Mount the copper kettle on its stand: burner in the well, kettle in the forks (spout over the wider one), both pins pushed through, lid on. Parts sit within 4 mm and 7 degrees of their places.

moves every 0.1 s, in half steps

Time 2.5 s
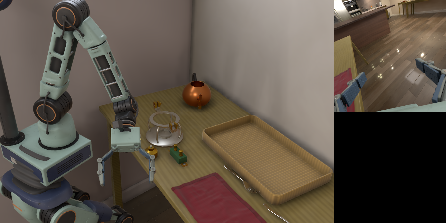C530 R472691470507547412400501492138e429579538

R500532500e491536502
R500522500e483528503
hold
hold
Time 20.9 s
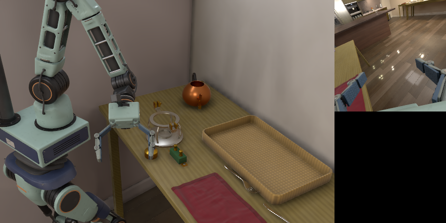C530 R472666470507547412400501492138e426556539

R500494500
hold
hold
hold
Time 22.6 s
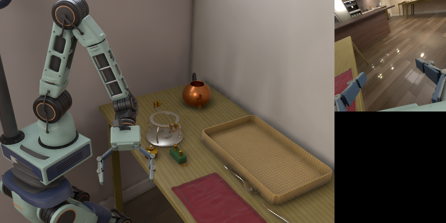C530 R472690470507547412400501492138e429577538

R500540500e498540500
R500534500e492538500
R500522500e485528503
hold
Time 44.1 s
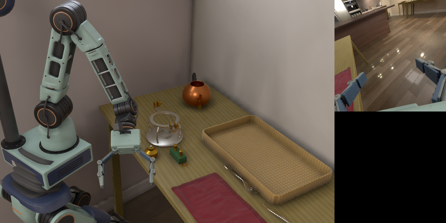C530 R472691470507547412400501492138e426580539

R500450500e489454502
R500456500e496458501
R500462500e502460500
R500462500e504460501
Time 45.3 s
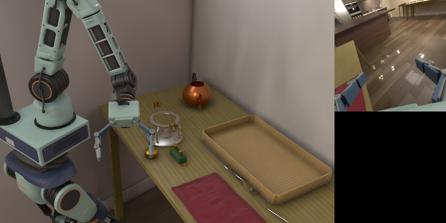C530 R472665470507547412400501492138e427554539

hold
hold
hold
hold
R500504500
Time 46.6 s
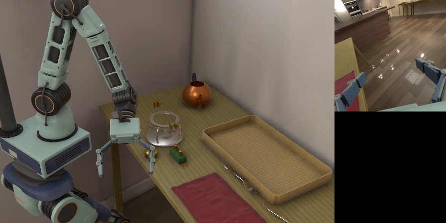C530 R472682470507547412400501492138e429570538

R500540500e498540500
R500542500e500542500
R500540500e498540500
R500538500e496540501
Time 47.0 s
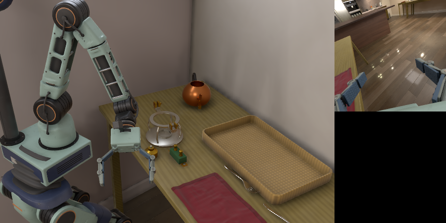C530 R472691470507547412400501492138e429579538

R500530500e487536504
R500516500e485524503
hold
hold
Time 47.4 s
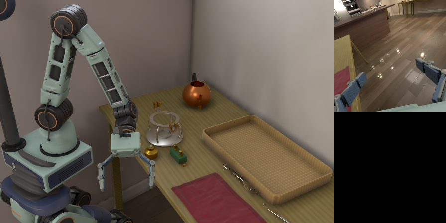C530 R472695470507547412400501492138e426585539

hold
hold
hold
R500498500
R500488500e500486500
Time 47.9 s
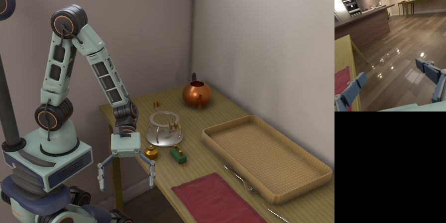C530 R472695470507547412400501492138e426584539

R500472500e502470498
R500460500e500460500
R500450500e489456502
R500450502e489456502
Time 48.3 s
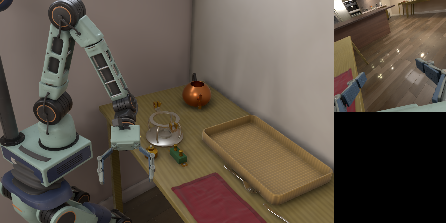C530 R472686470507547412400501492138e425576539

R500454500e496456501
R500462500e502460500
R500462500e504460501
R500460500e502460500
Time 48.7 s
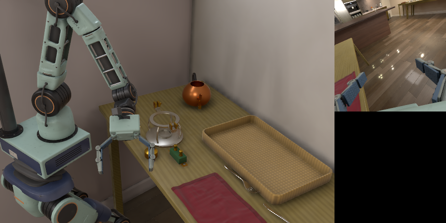C530 R472677470507547412400501492138e424567539

R500460500e500460500
R500464500e502462498
R500462500e502462498
R500466500e509462498
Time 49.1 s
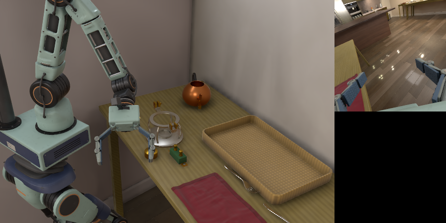C530 R472669470507547412400501492138e425558539

R500478500e517468497
hold
hold
hold
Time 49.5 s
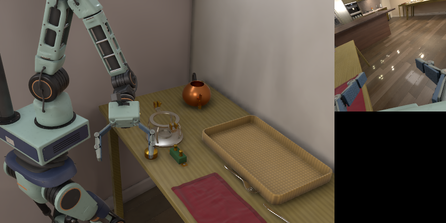C530 R472666470507547412400501492138e427555539

hold
hold
R500500500
R500508500e498510500
R500524500e498524500
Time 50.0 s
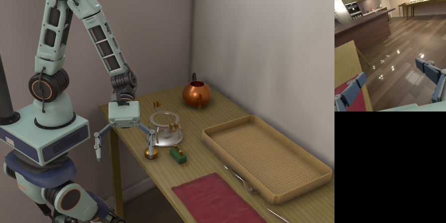C530 R472666470507547412400501492138e427555539

R500536500e500538500
R500546500e506544499
R500554500e513546496
R500548500e506544499
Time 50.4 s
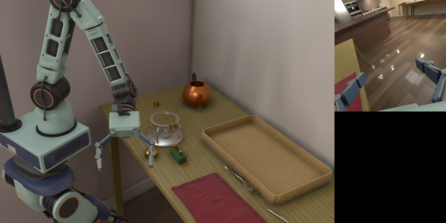C530 R472676470507547412400501492138e429565538

R500542500e500542500
R500538500e498540502
R500540500e500540500
R500538500e496540499
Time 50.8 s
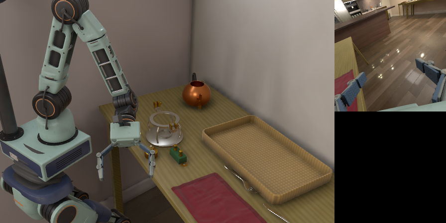C530 R472686470507547412400501492138e429574538

R500538500e496538501
R500540500e498540502
R500534500e492538500
R500524500e483532503
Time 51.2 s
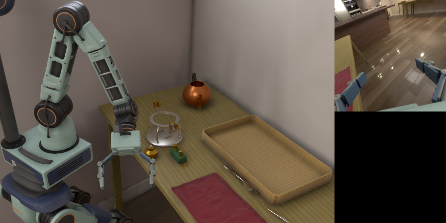C530 R472693470507547412400501492138e428583538

R500508500
hold
hold
hold
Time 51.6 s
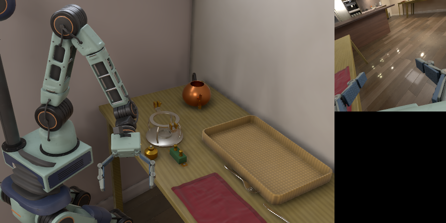C530 R472695470507547412400501492138e426584539

hold
R500500500
R500492500e502490500
R500478500e502476500
R500464500e500464500
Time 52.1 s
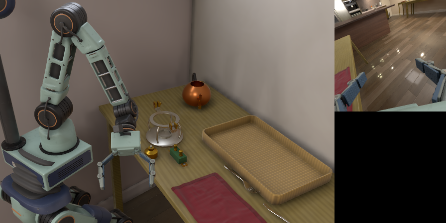C530 R472694470507547412400501492138e426582539

R500454500e494458501
R500448500e487456502
R500454500e494458501
R500460500e502460500
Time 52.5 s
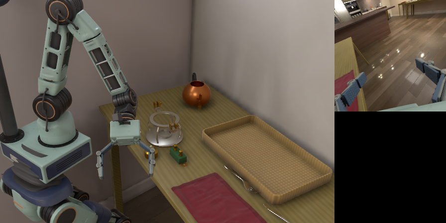C530 R472682470507547412400501492138e424572539

R500462500e502460500
R500460500e502460500
R500460500e502460498
R500462500e502460498
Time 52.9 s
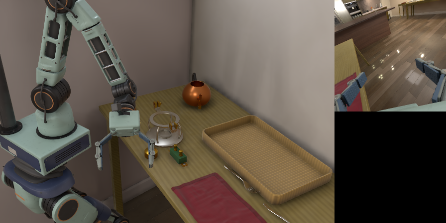C530 R472674470507547412400501492138e425564539

R500460500e502460500
R500464500e506462499
R500476500e517466495
R500490500e513482496
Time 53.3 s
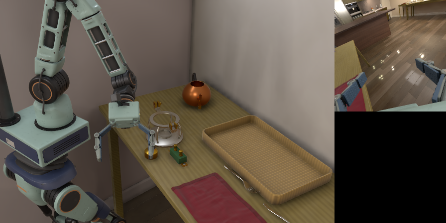C530 R472666470507547412400501492138e426555539

Re504496501
hold
hold
hold
hold
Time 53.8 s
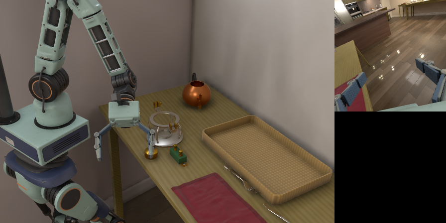C530 R472665470507547412400501492138e427555539

R500506500e498506500
R500518500e498518500
R500532500e500532500
R500544500e506540499
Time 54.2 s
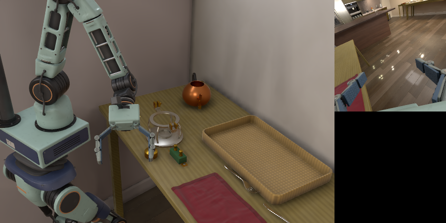C530 R472670470507547412400501492138e427558539

R500552500e513546496
R500544500e504542499
R500542500e500542500
R500540500e498540502
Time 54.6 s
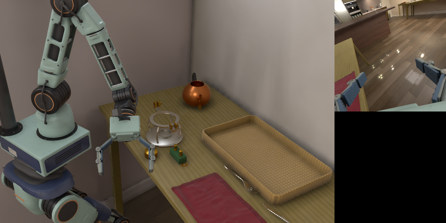C530 R472680470507547412400501492138e429568538

R500540500e500540500
R500538500e498540500
R500536500e496538501
R500540500e498540500
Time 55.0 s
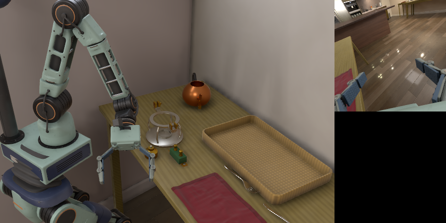C530 R472689470507547412400501492138e429577538

R500538500e496538501
R500530500e485536503
R500516502e485522503
hold
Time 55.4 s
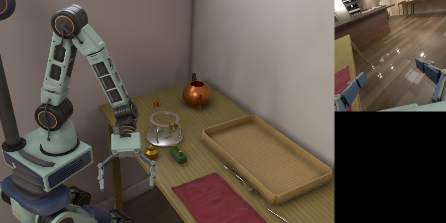C530 R472695470507547412400501492138e426585539

R500500500
hold
hold
R500500500
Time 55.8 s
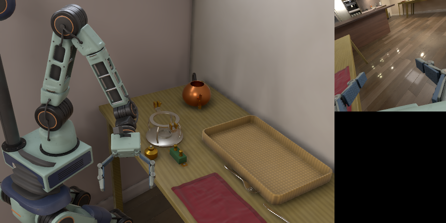C530 R472695470507547412400501492138e427584539

R500492500e500492500
R500478500e500478500
R500464500e500464500
R500454500e496456501
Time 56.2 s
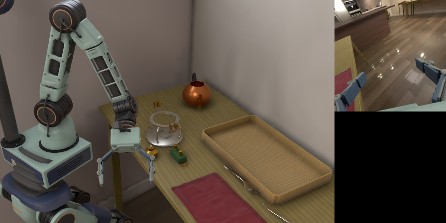C530 R472689470507547412400501492138e426580539

R500450500e489454502
R500454500e494458501
R500456500e498458502
R500462500e502460500
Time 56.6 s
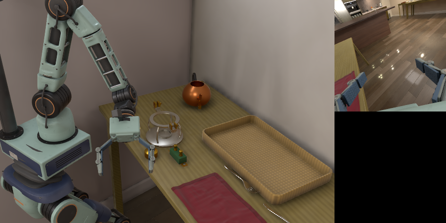C530 R472680470507547412400501492138e424570539

R500464500e504462499
R500462500e504462499
R500460500e502460500
R500460500e502460500
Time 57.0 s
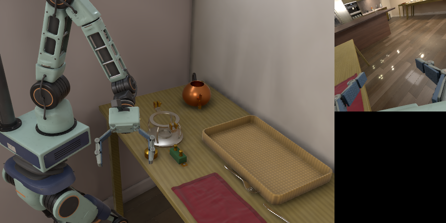C530 R472670470507547412400501492138e425561539

R500466500e507462497
R500476500e517466495
R500488500
hold
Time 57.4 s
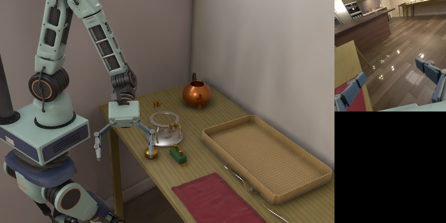C530 R472665470507547412400501492138e427554539

R500500500
hold
hold
R500502500
R500512500e500512500
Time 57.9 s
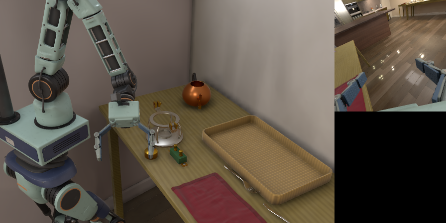C530 R472666470507547412400501492138e427555539

R500526500e498528500
R500538500e500538500
R500548500e509544498
R500548500e509544498
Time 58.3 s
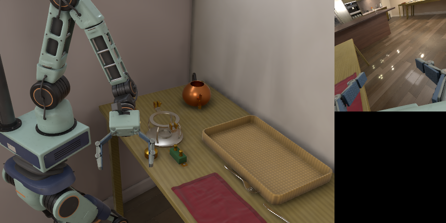C530 R472675470507547412400501492138e428562538

R500546500e506542499
R500540500e502540500
R500540500e498540502
R500540500e498542502
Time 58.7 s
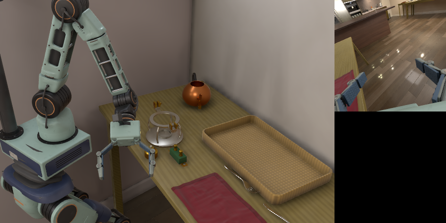C530 R472684470507547412400501492138e429572538

R500540500e498540500
R500536500e496538499
R500536500e496538501
R500534500e491538502
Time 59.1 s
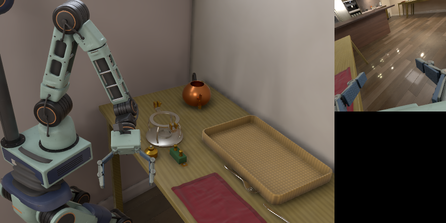C530 R472693470507547412400501492138e429580538

R500524500e483532503
hold
hold
hold
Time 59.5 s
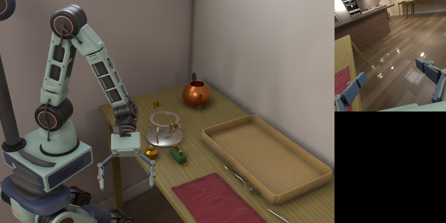C530 R472695470507547412400501492138e426584539

hold
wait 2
R500494500e502492500
R500480500e502480500
R500466500e500466500
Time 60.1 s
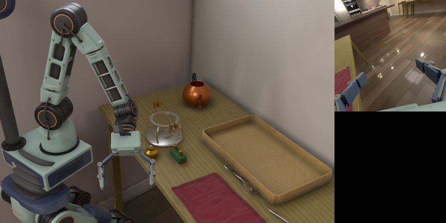C530 R472693470507547412400501492138e426582539

R500454500e494458501
R500448500e487454504
R500454500e493458503
R500460500e500460500
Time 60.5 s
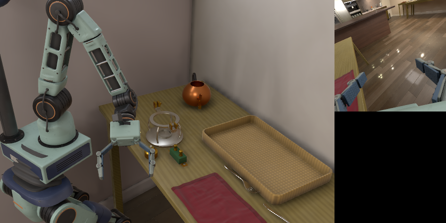C530 R472682470507547412400501492138e424573539

R500464500e504462499
R500460500e502460498
R500462500e504460499
R500460500e502460500
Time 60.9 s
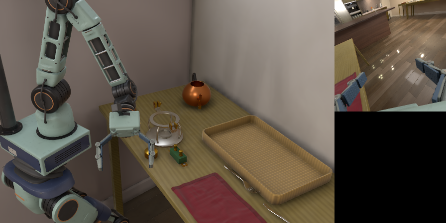C530 R472675470507547412400501492138e425564539

R500460500e500460500
R500464500e504462499
R500474500e515466497
R500486500e515478497
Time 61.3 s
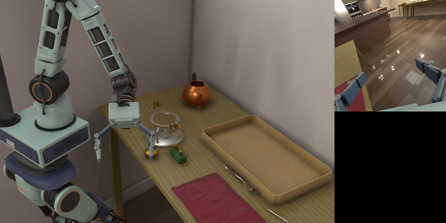C530 R472666470507547412400501492138e426555539

hold
hold
hold
hold
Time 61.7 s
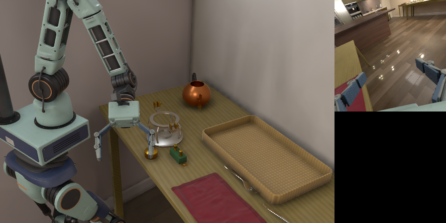C530 R472665470507547412400501492138e427554539

hold
R500504500
R500516500e498516500
R500530500e496534501
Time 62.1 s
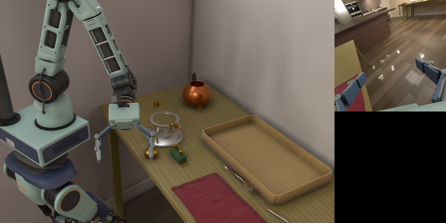C530 R472668470507547412400501492138e427556539

R500542500e500542500
R500550500e511546498
R500552500e511546498
R500542500e500542500
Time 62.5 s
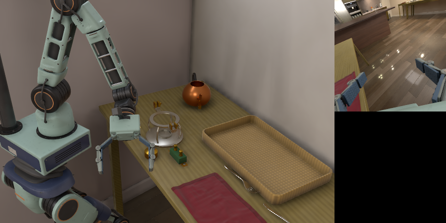C530 R472679470507547412400501492138e429566538

R500540500e498540500
R500540500e498540500
R500540500e498540502
R500538500e496540501
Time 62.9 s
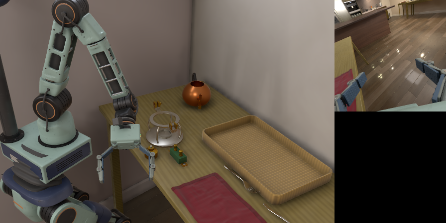C530 R472688470507547412400501492138e429575538

R500540500e498540500
R500536500e496538501
R500528500e487534504
R500516500e485522503
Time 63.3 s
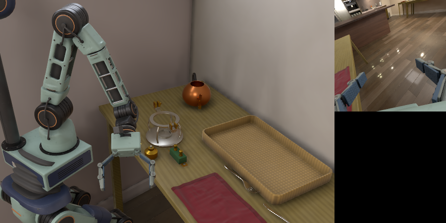C530 R472695470507547412400501492138e428584539

hold
hold
hold
hold
hold
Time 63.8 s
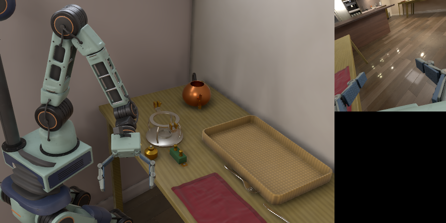C530 R472695470507547412400501492138e427585539

R500496500
R500484500e500484500
R500470500e504468499
R500460500e502458500
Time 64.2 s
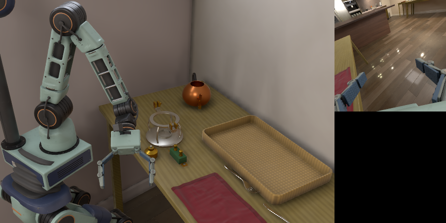C530 R472691470507547412400501492138e426581539

R500452500e491456502
R500450500e489456502
R500454500e494456501
R500460500e500460500
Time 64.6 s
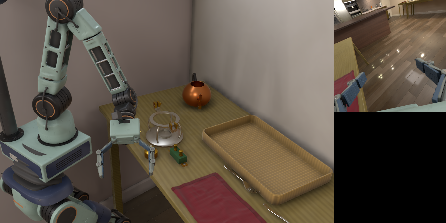C530 R472681470507547412400501492138e424571539

R500462500e502460498
R500464500e506462499
R500460500e502460500
R500460500e500460500
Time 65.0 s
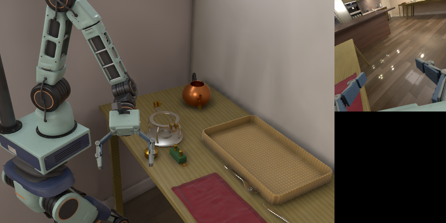C530 R472672470507547412400501492138e425562539

R500462500e502460500
R500470500e511464498
R500482500e515472495
hold
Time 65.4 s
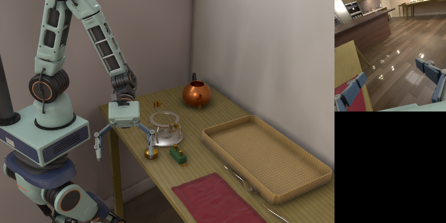C530 R472665470507547412400501492138e426555539

hold
hold
hold
hold
R500502500
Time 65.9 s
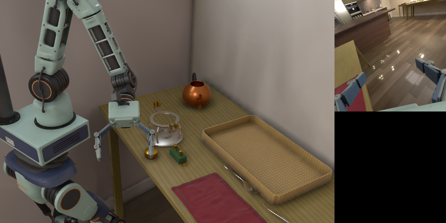C530 R472665470507547412400501492138e427555539

R500512500e500512500
R500526500e498528502
R500538500e500538502
R500548500e509544498
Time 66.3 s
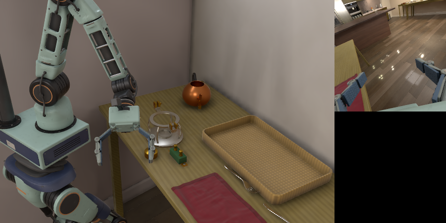C530 R472670470507547412400501492138e427560539

R500550500e513544496
R500542500e502540500
R500538502e498540502
R500538500e498540500
